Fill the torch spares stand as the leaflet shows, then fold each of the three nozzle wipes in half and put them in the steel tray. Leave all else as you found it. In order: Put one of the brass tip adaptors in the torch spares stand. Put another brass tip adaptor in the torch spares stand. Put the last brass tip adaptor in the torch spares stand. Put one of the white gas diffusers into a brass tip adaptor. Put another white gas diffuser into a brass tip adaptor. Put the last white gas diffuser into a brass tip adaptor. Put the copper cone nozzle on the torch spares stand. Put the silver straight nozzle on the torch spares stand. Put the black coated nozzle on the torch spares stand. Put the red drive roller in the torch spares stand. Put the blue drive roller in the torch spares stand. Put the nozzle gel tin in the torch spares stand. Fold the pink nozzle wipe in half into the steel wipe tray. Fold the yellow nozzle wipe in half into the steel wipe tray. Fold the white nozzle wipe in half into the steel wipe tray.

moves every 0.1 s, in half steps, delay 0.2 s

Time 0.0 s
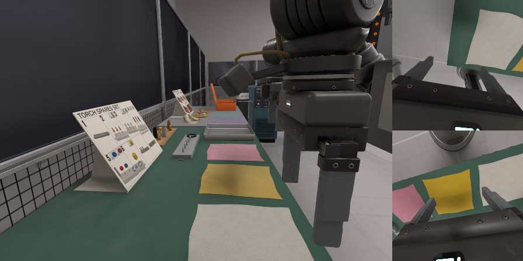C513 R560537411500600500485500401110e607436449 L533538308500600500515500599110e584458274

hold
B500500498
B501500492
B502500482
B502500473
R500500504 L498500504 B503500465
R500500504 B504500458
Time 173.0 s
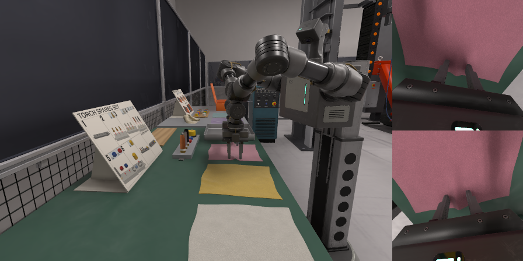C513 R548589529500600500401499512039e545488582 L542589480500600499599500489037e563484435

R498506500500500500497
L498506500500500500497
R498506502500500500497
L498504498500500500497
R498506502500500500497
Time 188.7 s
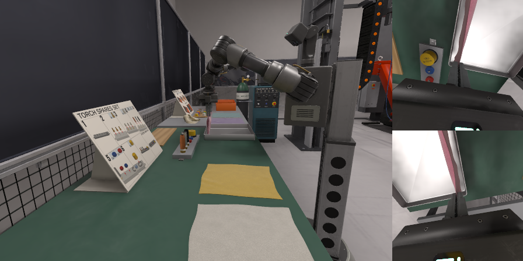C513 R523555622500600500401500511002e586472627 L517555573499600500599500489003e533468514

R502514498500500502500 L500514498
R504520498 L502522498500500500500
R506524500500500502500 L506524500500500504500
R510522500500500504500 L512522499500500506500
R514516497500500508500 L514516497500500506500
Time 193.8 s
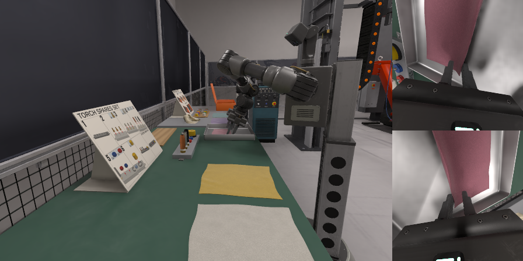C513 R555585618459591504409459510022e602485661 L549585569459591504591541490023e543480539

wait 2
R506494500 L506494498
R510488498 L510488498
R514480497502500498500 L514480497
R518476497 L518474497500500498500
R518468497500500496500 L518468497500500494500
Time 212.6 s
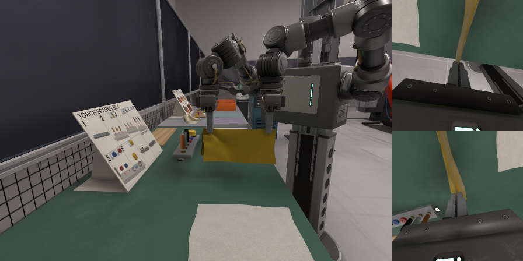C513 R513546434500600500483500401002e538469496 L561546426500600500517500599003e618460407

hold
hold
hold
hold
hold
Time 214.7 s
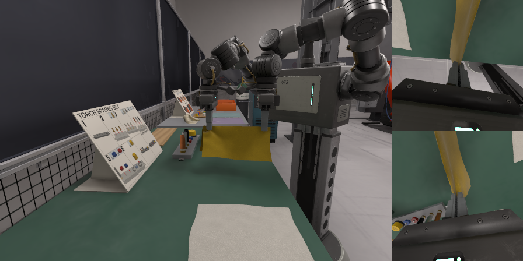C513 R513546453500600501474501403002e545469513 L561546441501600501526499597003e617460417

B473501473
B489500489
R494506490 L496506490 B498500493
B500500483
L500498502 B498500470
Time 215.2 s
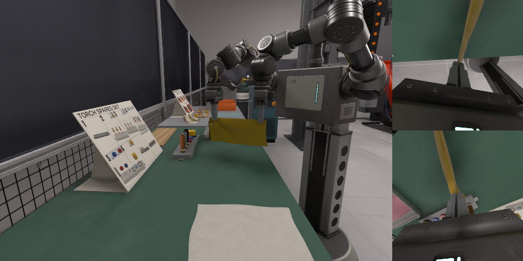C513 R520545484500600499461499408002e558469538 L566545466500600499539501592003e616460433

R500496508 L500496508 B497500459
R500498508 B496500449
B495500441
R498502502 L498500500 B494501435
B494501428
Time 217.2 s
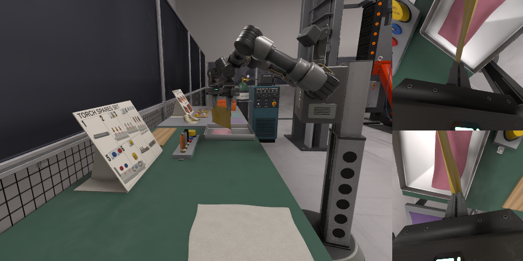C513 R530545611500600499406500465002e596469620 L548545565500600499594500534003e560460506

hold
hold
hold
hold
hold
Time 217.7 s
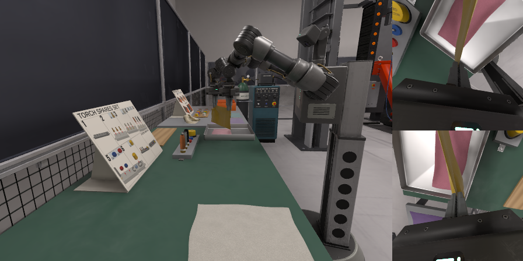C513 R530545611500600500406500466002e596469620 L548545565500600500594500535003e559460506

hold
hold
hold
hold
hold
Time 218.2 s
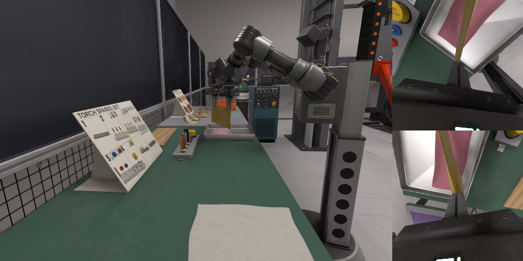C513 R530545611500600500406500466002e596469620 L548545565500600500594500534003e559460506

hold
hold
hold
hold
hold
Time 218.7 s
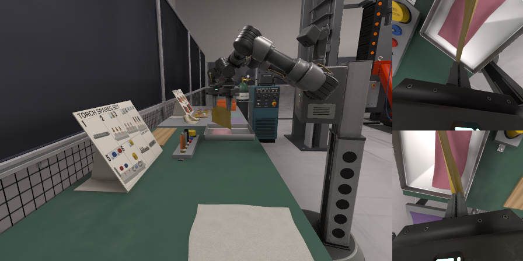C513 R530545611500600500406500466002e596469620 L548545565500600500594500534003e559460506

hold
hold
R508500504500506500500 L496500502500506500500
R514500509502510500500 L492498502500510500500
R523500515502518502500 L490498504500518500500
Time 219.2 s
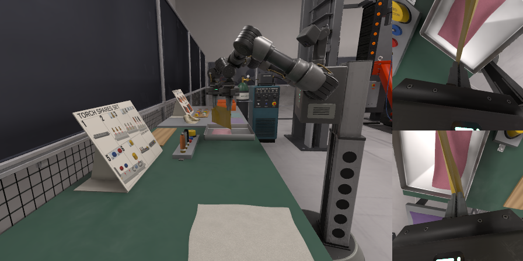C513 R530545611500600500406500466002e596469620 L548545565500600500594500534003e559460506

R529500519500526500500 L486500507500526500500
R535498520500532500500 L482500509500532500500
R539500520500534500500 L480500511500534500500
R537500516500532500500 L482502511500532500500
R535502512500528498500 L485502513500530500500
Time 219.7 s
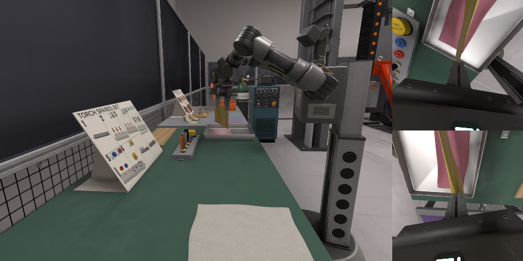C513 R536545615500600500401500484002e599465629 L544545567500600500599500516003e560460508

R528502509500524498500 L486502511500524500500
R522504507500518500500 L490502506500518500500
R514506505500512500500 L494504504502512502500
R510508502500506500500 L500508502
R506516500500504500500 L502518500500502500500
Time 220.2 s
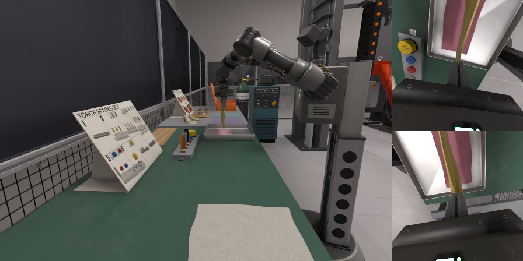C513 R544546618500600500400500508002e603464640 L540546569501600500600499492003e560460512

R502526500 L500528500
R500528500 L500528500
R500524502 L500522500
hold
L502502498
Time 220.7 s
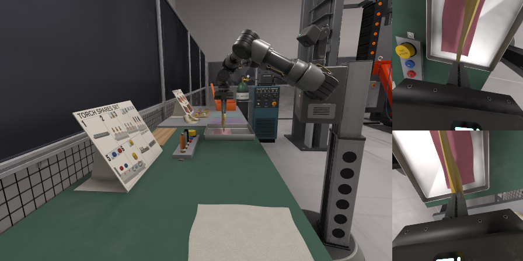C513 R546551618500600500401500511002e603466643 L540551570500600500599500489003e559463512

hold
R500500500
hold
hold
L500500500
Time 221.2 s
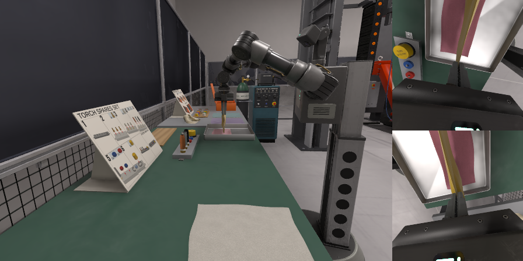C513 R546552618500600500401500511002e602467643 L541552570500600500599500489003e558464512

hold
hold
hold
hold
hold
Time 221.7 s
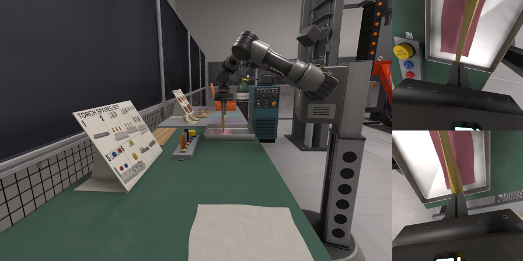C513 R546553618500600500401500511002e602467643 L540552570500600500599500489003e558464512

R502506500 L500508500e502498504
R502514500 L500516498
R502524500 L502524500500502502500
R504528500500500502500 L504528498500500504500
R510528498500500504500 L510526498500500506500
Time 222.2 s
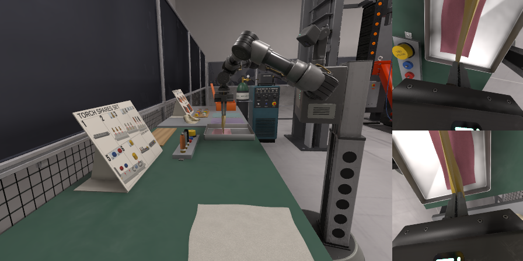C513 R546553618500600500401500511002e602468644 L540554570500600500599500489003e558464513

R518522497500500508500 L518522497500500506500
R526518497502500510500 L528518497500500508500
R532516496502500510500 L532516496500500510500
R532518496500500508500 L532518496500500510500
R530520497500500508500 L528520497500500508500
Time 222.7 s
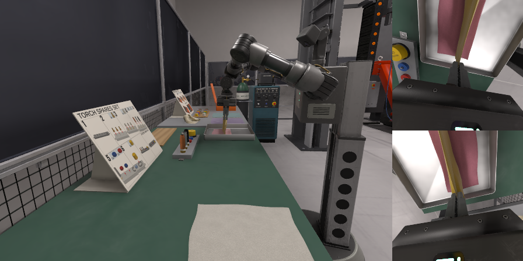C513 R549561618495600501401495511002e603471649 L544561569495600500599505489003e556467512

R526522497500500506500 L526522497500500506500
R526522499500500506500 L526522497500500506500
R526522497500500506500 L526524495502502506500
R526524497500500506500 L528524495502502506500
R526524497500500506500 L526524497500500506500
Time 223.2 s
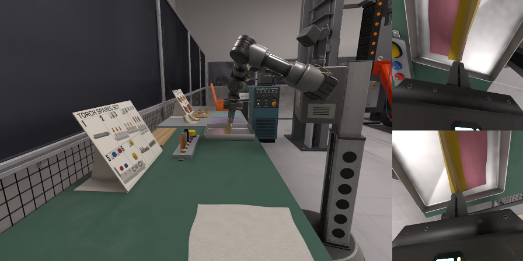C513 R557566617488599501401488511002e606472656 L551566568487599501599513489003e556468513

R526524497502500506500 L524524497500500508500e505504522
R526524499502500506500 L526524497500500508500
R526524499500500506500 L526524497500500506500
R526524497500500508500 L526524497500500506500
R526524497500500508500 L526524495500500506500
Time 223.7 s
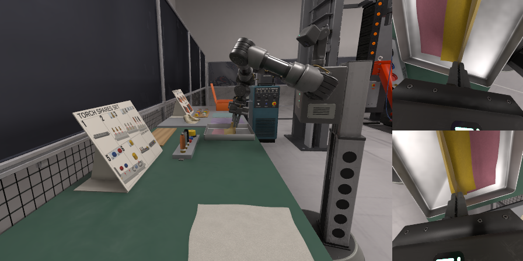C513 R563572616483598502402482511002e606475660 L557572568482598502598518489003e556470517

R526524497500500508500 L524524495500500508500
R524524499502500508500 L524524497500500508500
R524522499502500508500 L526522497500500508500
R526522497500500506500 L526522497500500508500
R526520497500500506500 L526520497500500506500
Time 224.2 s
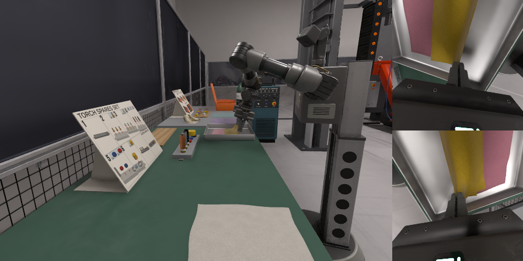C513 R570579616475597503404475510002e606479662 L565579567475597503596525489003e557474524

R526518499 L524518497500500504500
R522514499502500504500 L520514497500500504500
R516510497 L516510495
hold
hold
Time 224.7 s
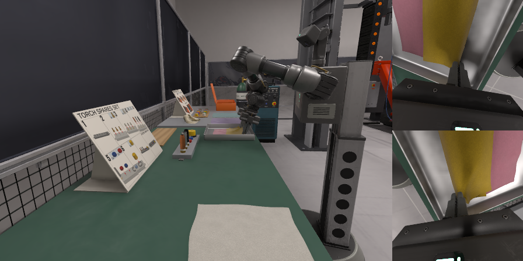C513 R577584615470595503405470510002e605483662 L571584566470595503595530489003e559477533

hold
hold
R500500502500500500520 L500500500500500500520
hold
hold
hold
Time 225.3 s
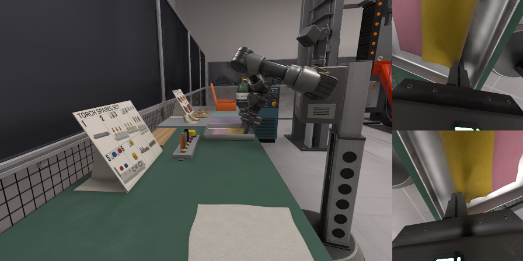C513 R577585615470595503405469510002e604483662 L572585566470595503595530489003e560478534

hold
hold
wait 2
R504494498 L504494502
R508488496498502500500 L508486502
R510480498 L510480500
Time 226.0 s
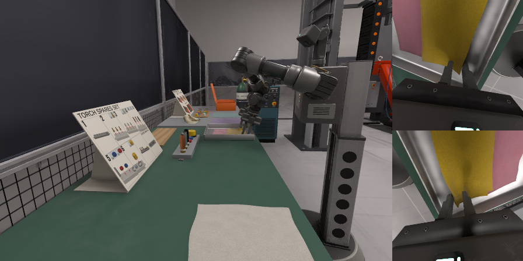C513 R577585615470595504405469510022e605483662 L572585566470595503595530489023e560478534

R512476499500500498500 L512476497500500498500e512472497
R512468499500500496500 L512468499500498496500e510468490
R510464498500500494500 L510462500500498494500e505468480
R504456498500500490500 L506458500500500490500e498468464
R502454498497500486500 L502454500497502486500e494468452
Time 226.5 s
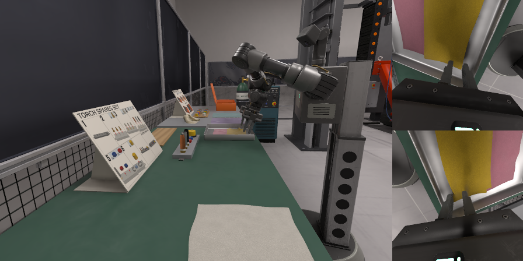C513 R580579614471596503405471511022e606479662 L574579566471596503595529489023e562472533

R498450500497500482500 L500452500497500482500e491468444
R498450500497500480500 L500452500497500480500
R496450500497500480500e518462493 L498450500499500480500
R496452500499500482500 L496452500499500482500
R492456500499500486500 L492456500497500486500
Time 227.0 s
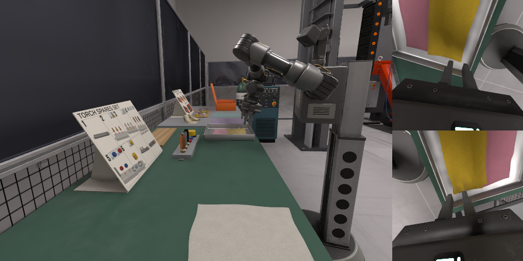C513 R580567614484599501402484511022e612469663 L575567566483599502598517489023e561464521

R492462500499500488500 L492462500497500488500
R490468502498500490500 L490468502500500490500
R492474502498500492500 L492474502500500492500
R494482500500500494500 L494482500500500494500
R496486500 L496486500498500496500
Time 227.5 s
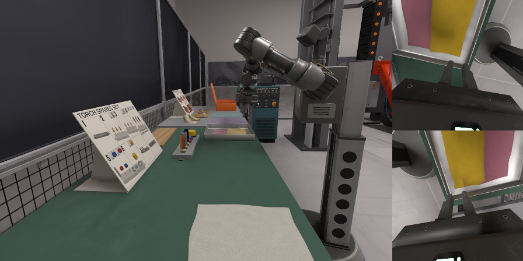C513 R579556615497600500401497511022e615462661 L573556566496600501599504489023e560460512

R498492500500500498500
L500498500
hold
hold
hold
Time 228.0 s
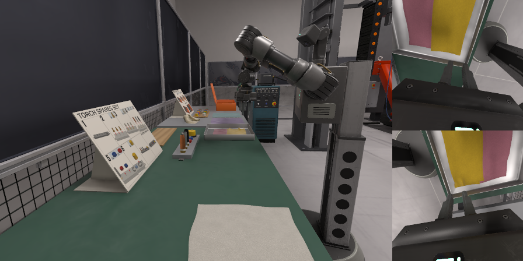C513 R578553615500600500401500511022e615461660 L572553566499600500599501489023e561459510

B500500504
B500500511
B501500520
R498500496 B502500529
B502500537
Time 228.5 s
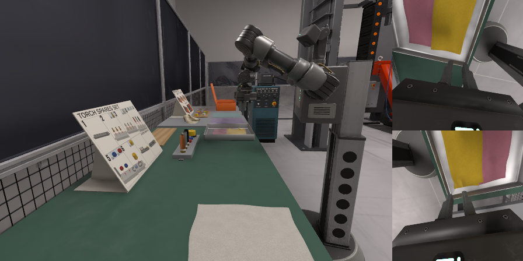C513 R576553613500600499400500509022e614461659 L572553564499600499600501491023e561459509

L498500496 B501500544
B502500551
B502500556
B503500563
L500500498502498500500 B503500567
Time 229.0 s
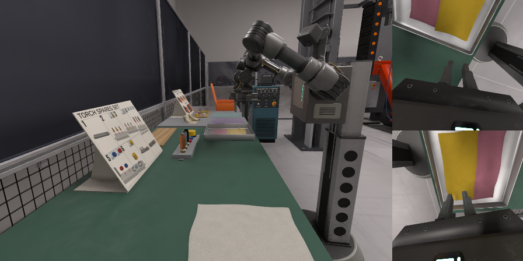C513 R566553596500600499400500494022e597461649 L569553548499600499600501506023e567459493

R500500498 B503500574
B503500578
B503500580
B503500582
B503500583
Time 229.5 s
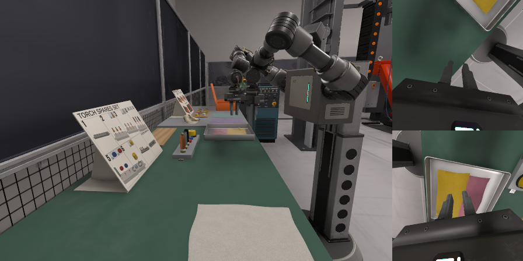C513 R555553566500600499405500468022e572461626 L571553520499600500594501533023e583459466

B504500586
B504500584
B503500584
B503500583
R502498500 B503500579
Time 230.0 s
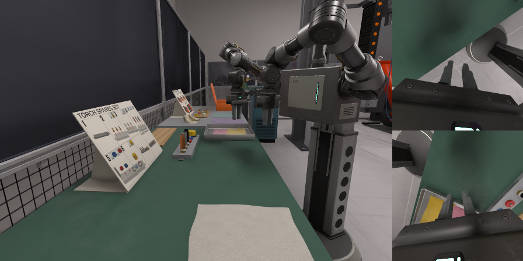C513 R553553528500600500420500440022e551461591 L583553489499600500580500561023e610459442

B503500576
B503500571
B503500567
B503500562
B503500555
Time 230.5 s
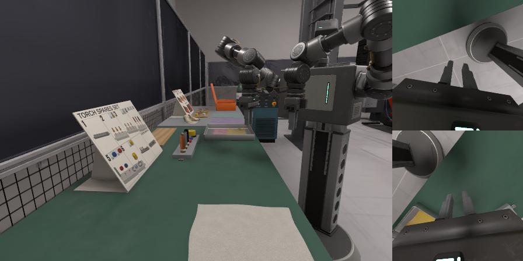C513 R562553495500600500440500420022e542461554 L601553466499600500559501581023e641459428

B502500549
R498500502 L498500502 B502500541
B501500533
B501500526
B501500518
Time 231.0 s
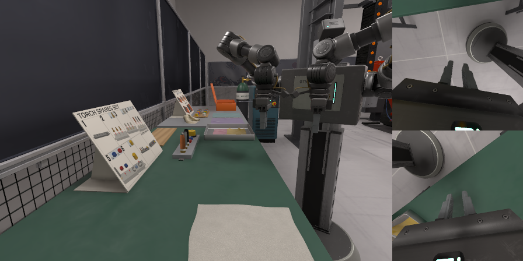C513 R572553475500600500456500410022e542461527 L616553453499600500543501590023e664459424

R498500504 L498500502 B501500509
B503500502
B510500500
L498500500500502498500 B520500500
B530500500
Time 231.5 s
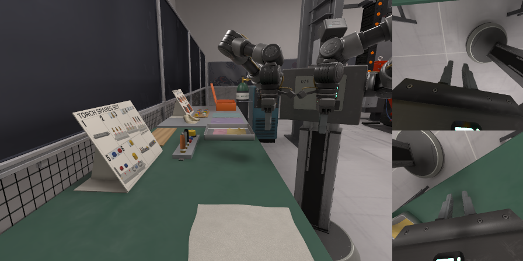C513 R575553470500600499460500408022e543461519 L620553451499600500539501592023e670459423

B541500500
R498502494 B549500500
B557500500
B562500500
B566500500
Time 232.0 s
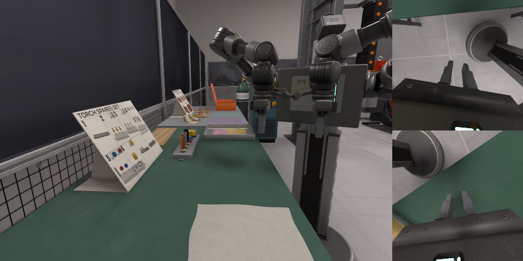C513 R563553454500600499460500408022e532461506 L607553435500600499540500592023e659459409

B568500500
B569500500
B567500500
B564500500
B559500500
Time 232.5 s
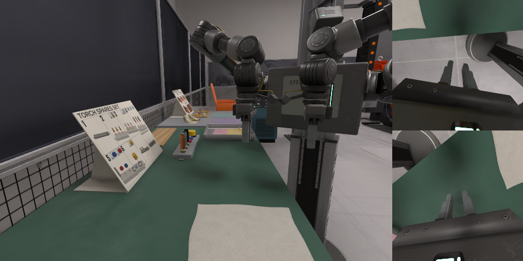C513 R541553425500600500460500409022e511461477 L586553406500600500540500592023e638459381

L502498502 B551500499
B545500499
B535500500
B525500500
B513500500
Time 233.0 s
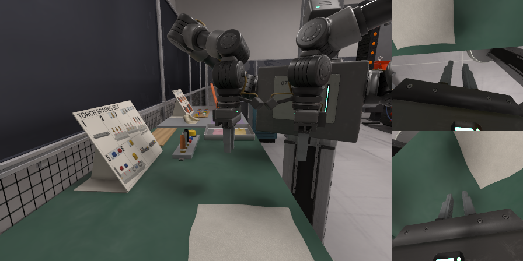C513 R524553402500600500459500409022e493461454 L568553383500600500540500591023e620459357

hold
hold
hold
hold
hold
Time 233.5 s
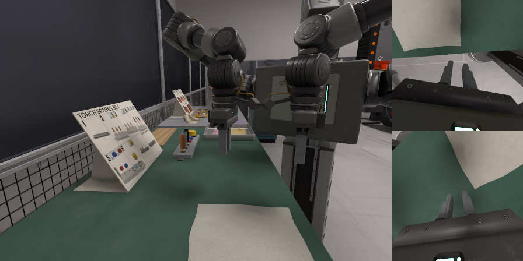C513 R521553399500600499460500409022e489461448 L566553380500600500540500592023e616459351

hold
hold
hold
R496508490500496500530 L498508494500498500530
R491516476500494500500 L493518484500494500500
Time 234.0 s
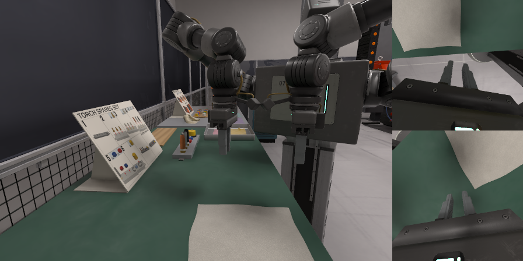C513 R521553399500600500460500409022e489461448 L566553379500600500540500592023e616459351

R484526461500492500500 L489528475500490500500
R480534451500490502500 L486534469500488500500
R475544439500486502500 L482542461500486500500
R473548429500484500500 L480548455500486502500
R468552425500484500500 L478552453500484502500
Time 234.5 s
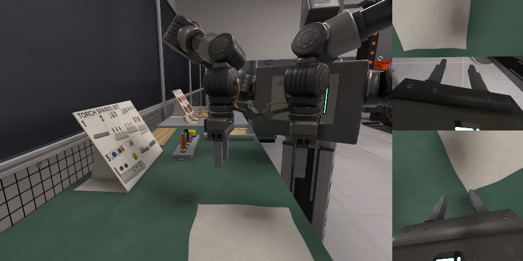C513 R518558392500600500465500406052e490465443 L564558375500600500535500594053e614463349

R468554423498482500500 L478552451500484500500
R470554425498482500500 L478552453500484500500
R473550429498484500500 L478550455500484500500e484538493
R475546435498486502500 L478546461498484502500
R479538443498488502500 L482538465498486502500
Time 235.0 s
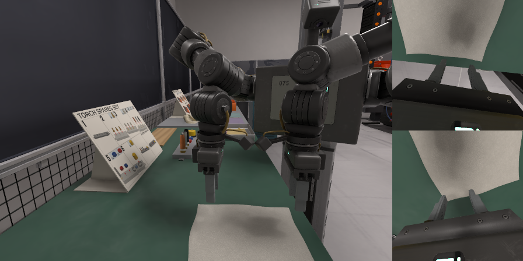C513 R510573371501600500481500402052e497477429 L557573361500600500519500598053e611475345

R486528457498490500500 L487528475500490500500
R491520470498492500500 L491520482500494500500
R493510484 L496510492
L498502498
hold
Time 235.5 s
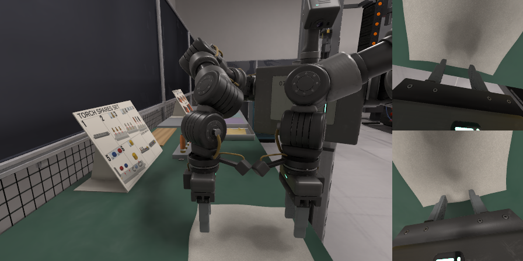C513 R506581359500600500490500400052e505487419 L554581354500600500510500600053e608482344

hold
R498506500 L500506500
R498514498 L500514500
R498522498502502500500 L502522498
R498524496 L502522498
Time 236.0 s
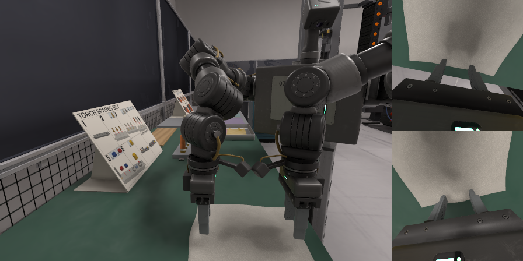C513 R505582359500600499490499400052e506488418 L554582354500600500510500600053e607483343

R498522496 L502522498
R500518498 L500518500
R500510500
L500502502
hold
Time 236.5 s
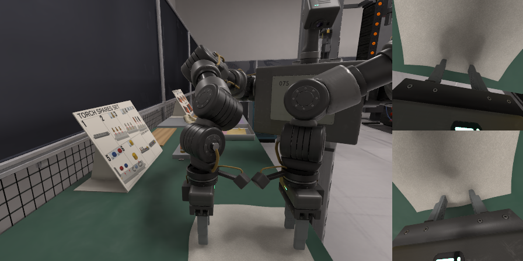C513 R505587358500600500490500401052e507492417 L554587353500600500510500600053e607487343

hold
hold
R500502500 L500502500
R500504500 L500504500
R500506500 L500504500
R500506500 L500506500
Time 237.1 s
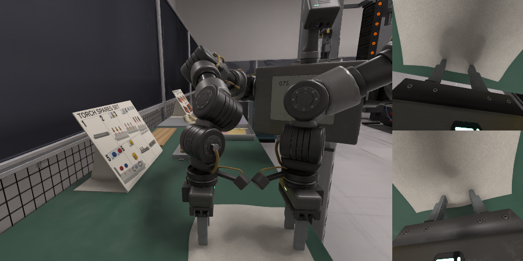C513 R505588358500600500490500401052e507493417 L554588353500600500510500600053e606488343

R500506500 L500506500
R500506500 L500506500
L500506500
hold
hold
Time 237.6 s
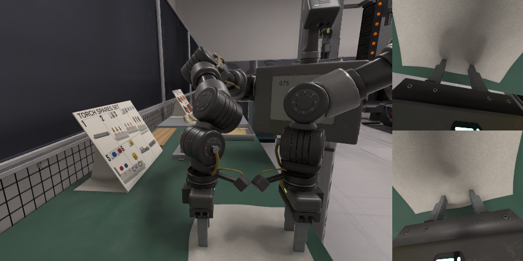C513 R505589358500600500490500401052e507494416 L554589353500600500510500600052e606488342

R500506500500500500497 L500506500500500500497
hold
L500504500
R500508500502500500497 L500504500500500500497
hold
R500506500500500500497 L500506498500500500497
hold
